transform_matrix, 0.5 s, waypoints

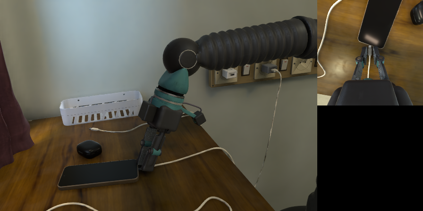R 438 421 770, 22 36 -91, 85 -52 0, 16. Camera 123 829 1100, 52 -77 -37, -84 -53 -6
matrix: 0.474 0.853 0.220 0.438 0.772 -0.523 0.362 0.421 0.424 -0.002 -0.906 0.770; gripper: 0.016

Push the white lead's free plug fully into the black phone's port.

matrix: 0.534 0.826 0.181 0.441 0.779 -0.564 0.273 0.419 0.328 -0.005 -0.945 0.779; gripper: 0.050
